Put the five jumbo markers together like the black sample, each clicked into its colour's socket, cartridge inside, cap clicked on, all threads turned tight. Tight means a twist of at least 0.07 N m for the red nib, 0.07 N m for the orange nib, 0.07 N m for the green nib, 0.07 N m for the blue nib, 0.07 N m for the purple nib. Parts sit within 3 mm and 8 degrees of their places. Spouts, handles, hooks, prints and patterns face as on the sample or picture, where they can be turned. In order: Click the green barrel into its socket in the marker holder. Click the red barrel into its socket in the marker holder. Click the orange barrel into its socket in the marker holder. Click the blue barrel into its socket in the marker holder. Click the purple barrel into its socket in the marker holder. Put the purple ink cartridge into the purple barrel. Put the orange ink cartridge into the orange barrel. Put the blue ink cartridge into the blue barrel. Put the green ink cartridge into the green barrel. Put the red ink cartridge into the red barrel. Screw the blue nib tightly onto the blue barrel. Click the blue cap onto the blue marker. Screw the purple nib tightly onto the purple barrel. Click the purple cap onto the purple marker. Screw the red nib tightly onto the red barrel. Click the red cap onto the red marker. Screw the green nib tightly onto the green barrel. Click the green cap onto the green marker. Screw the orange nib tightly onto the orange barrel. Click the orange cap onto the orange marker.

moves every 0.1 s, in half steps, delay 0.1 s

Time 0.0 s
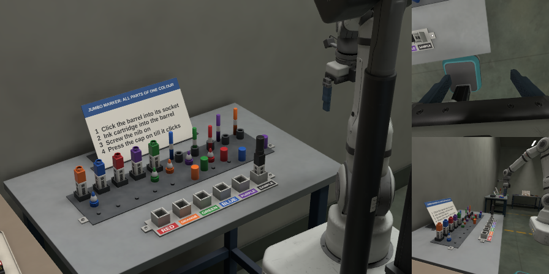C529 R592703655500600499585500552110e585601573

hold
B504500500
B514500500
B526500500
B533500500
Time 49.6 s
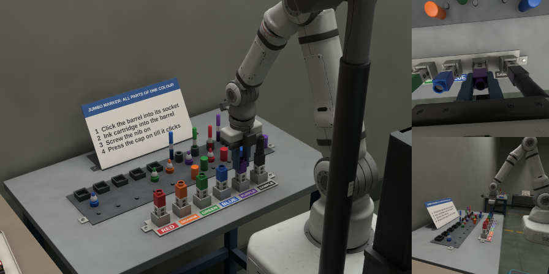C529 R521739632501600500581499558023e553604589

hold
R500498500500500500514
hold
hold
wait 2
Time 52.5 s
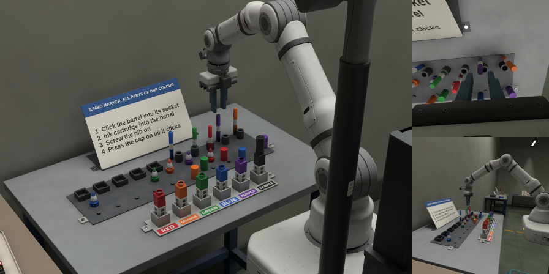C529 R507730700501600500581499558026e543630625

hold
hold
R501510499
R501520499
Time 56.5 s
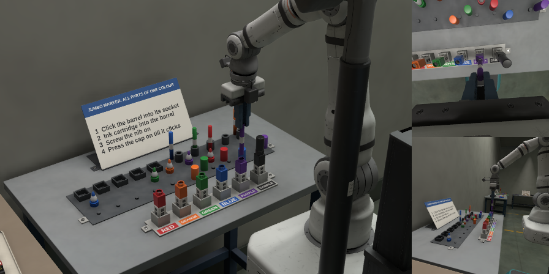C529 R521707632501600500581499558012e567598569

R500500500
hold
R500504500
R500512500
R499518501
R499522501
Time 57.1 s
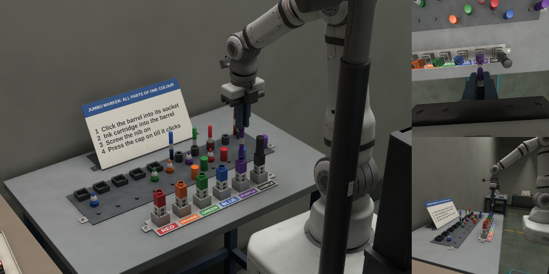C529 R521708632501600500581499558012e567598570

R500518500
hold
hold
hold
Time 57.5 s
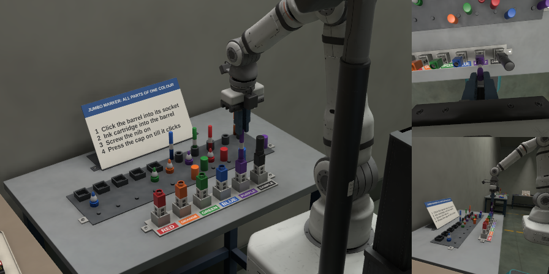C529 R521711632501600500581499558012e566598571

R500522500
R500544500
R500566500
R500572500
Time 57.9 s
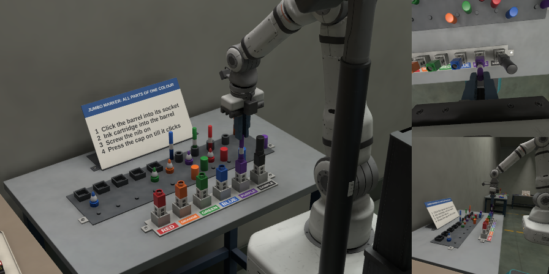C529 R521719633501600500581499558012e563599575

R500568500
R500556500
R500538500
R500524500
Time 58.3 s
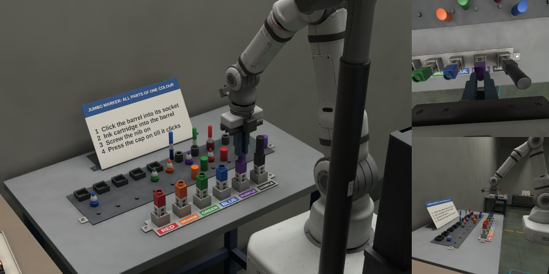C529 R521730632501600500581499558012e558601582

hold
hold
R500500500
hold
hold
R500500500500500500514
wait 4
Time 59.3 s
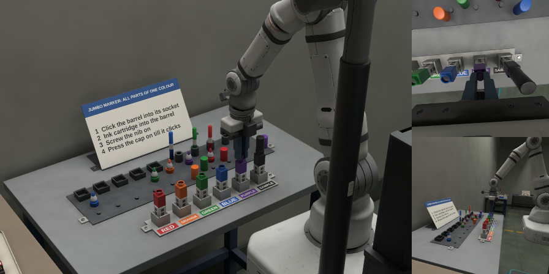C529 R521732632501600500581499558012e557602584

hold
hold
hold
hold
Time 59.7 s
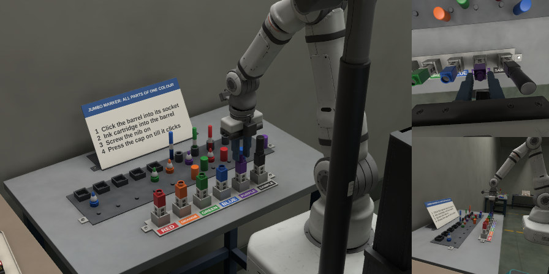C529 R521732632501600500581499558026e557602584

hold
R500476503
R499452510
R500436535
R500438562
R500452589
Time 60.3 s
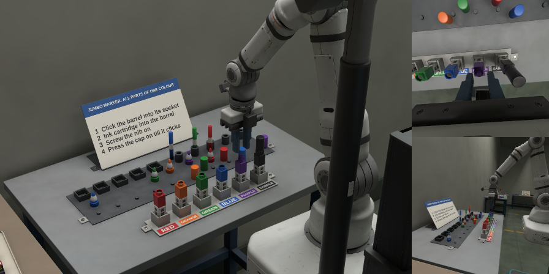C529 R521722637501600500581499558026e560601581

R500470600
R500486606
R501496609500500500500
R501502609
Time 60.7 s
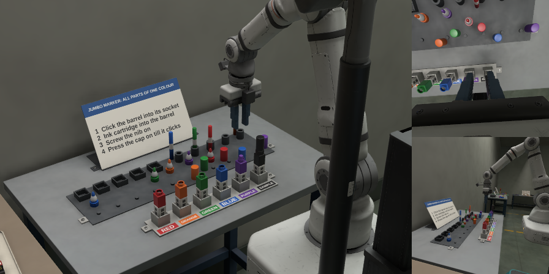C529 R521717657501600499581500558026e557605593

R499504608
R499508608
R499510608
R499514608
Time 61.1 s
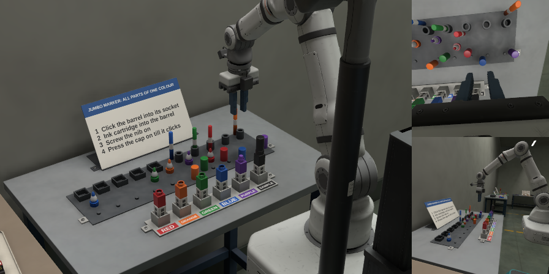C529 R521718676501600499581500558026e554610604

R500518606
R500526603
R500532598
R499538581
